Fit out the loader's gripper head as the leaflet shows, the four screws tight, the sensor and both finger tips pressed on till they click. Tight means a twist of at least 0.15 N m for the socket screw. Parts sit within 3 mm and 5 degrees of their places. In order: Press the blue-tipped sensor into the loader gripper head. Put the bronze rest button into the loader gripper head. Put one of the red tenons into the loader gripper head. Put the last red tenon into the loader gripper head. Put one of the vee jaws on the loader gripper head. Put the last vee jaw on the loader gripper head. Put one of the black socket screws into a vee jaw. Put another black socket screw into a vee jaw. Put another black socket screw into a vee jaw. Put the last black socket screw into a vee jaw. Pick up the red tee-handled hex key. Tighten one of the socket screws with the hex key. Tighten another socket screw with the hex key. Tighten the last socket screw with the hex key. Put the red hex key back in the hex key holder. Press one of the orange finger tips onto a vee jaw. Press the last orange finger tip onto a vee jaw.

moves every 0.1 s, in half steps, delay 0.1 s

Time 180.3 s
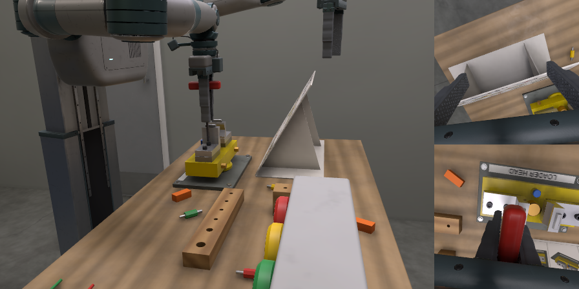C516 R492553498500600500508500600017e465485418 L583514520500600500453500411128e550458598

R497498500500344500500
R497498500500344500500
R497498500500344500500
R497498500500344500500e500492500
R497498500500344500500
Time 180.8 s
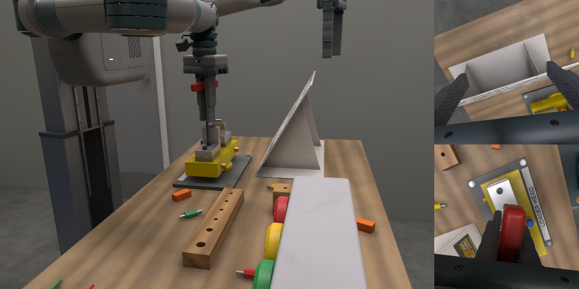C516 R492553498500600500424500564017e465483418 L583514520500600500453500411128e550458598

R498498499500344500500
R497500500500344500500
R498498499500344500500e500490500
R498498499500344500500
R497498500500344500500
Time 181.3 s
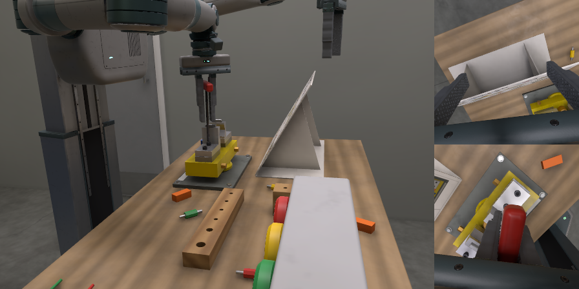C516 R492553498500600500406500465017e465481418 L583514520500600500453500411128e550457599

R497498500500344500500e500492500
R497498500500344500500
R497498500500342500500
R497498500500342500500e500486497
R497498500500344500500
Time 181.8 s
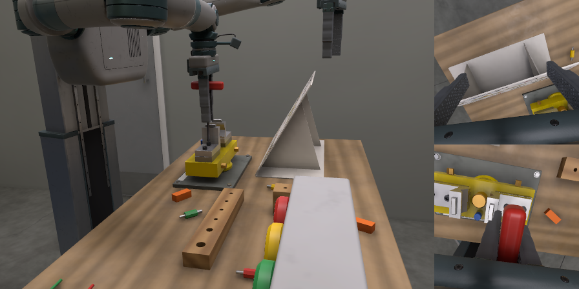C516 R492553498500600500485500401017e465480418 L583514520500600500453500411128e550457599

R497498500500344500500
R497500500500348500500
R497504500500386500500
R498508499500440500500
R498510499500516500500
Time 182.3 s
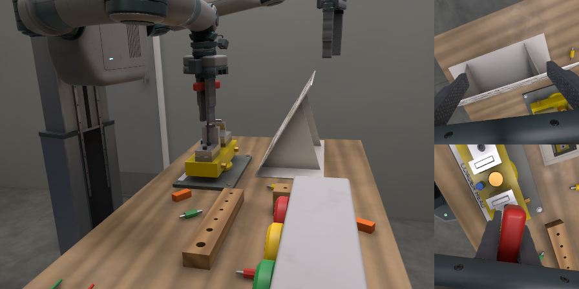C516 R492554498500600500574500433017e465478418 L583514520500600500453500411128e550458598

R497508500500580500500e498512499
R497504500501624498500e499510502
R497502500500644500500
R497500500500652500500
R497500500500656500500
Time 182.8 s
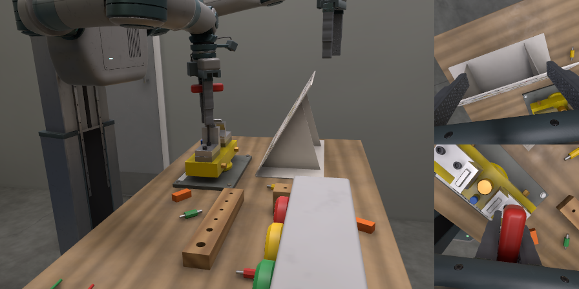C516 R492555498500600500521500402017e465479418 L583514520500600500453500411128e550458598

R497500500500658500500
R497500500500658500500e498514499
R497500500500656500500
R497500500501656498500
R497500500500656500500
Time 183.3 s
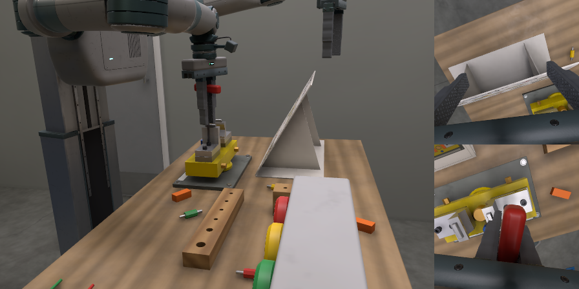C516 R492555498500600499425500434017e465482418 L583514520500600500453500411128e550458598

R497500500500658500500
R497498500500658500500e498512499
R497498500500658500500
R497498500501656498500
R497498500501656498500
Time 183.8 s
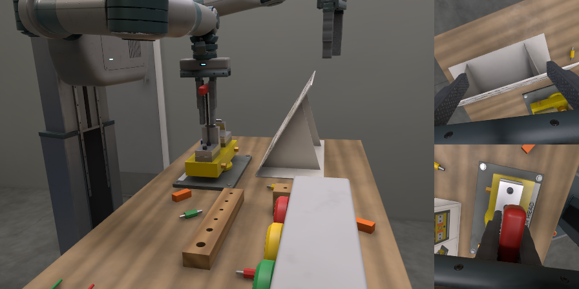C516 R492555498500600499406500534017e465485418 L583514520500600500453500411128e550458599

R497498500500656500500
R497498500500658500500e497512498
R497498500500658500500
R497500500500656500500
R497500500500656500500
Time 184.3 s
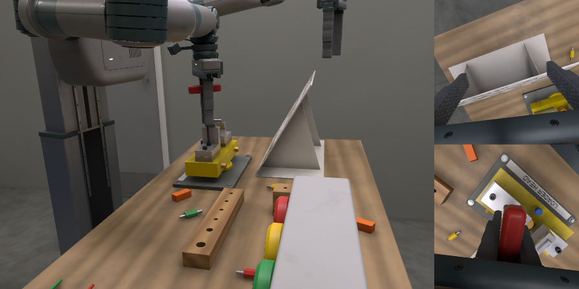C516 R492555498500600500494500600017e465488418 L583514520500600500453500411128e550458598

R497500500500656500500
R497500500500656500500
R497500500500656500500e497516500
R497500500500656500500
R497498500500628500500
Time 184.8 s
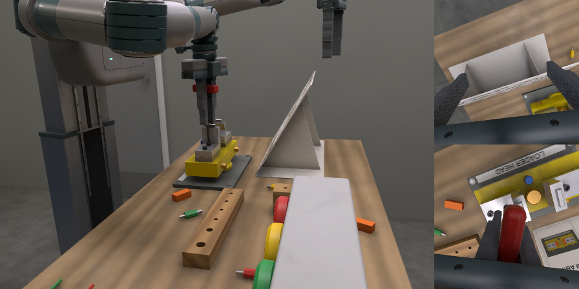C516 R492555498500600500584500554017e464492418 L583514520500600500453500411128e550458598

R497498500500582500500
hold
hold
hold
R497498500500502500500
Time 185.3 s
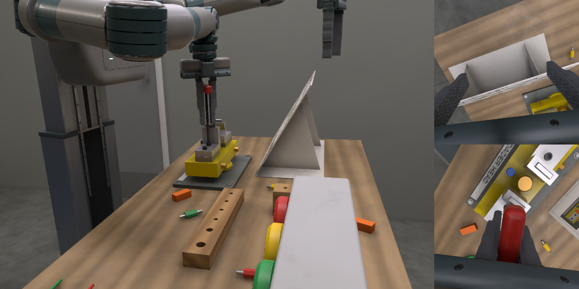C516 R492555498500600500598500522017e464493418 L583514520500600500453500411128e550458598

hold
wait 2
R497492500500492500500
R497484500500478500500
R497482500500438500500
R497486500500398500500
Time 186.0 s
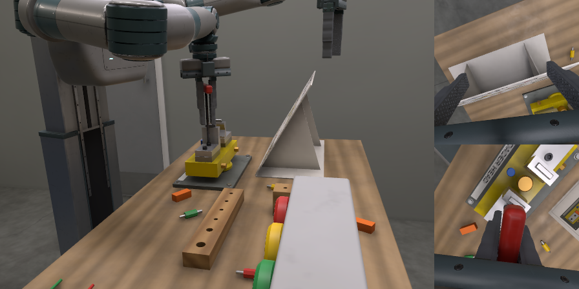C516 R492555498500600500597500525017e464492418 L583514520500600500453500411128e550458599

R497492500500366500500e501484498
R497496500500350500500e501482498
R497498500500344500500
R497498500500342500500
R497498500501342498500
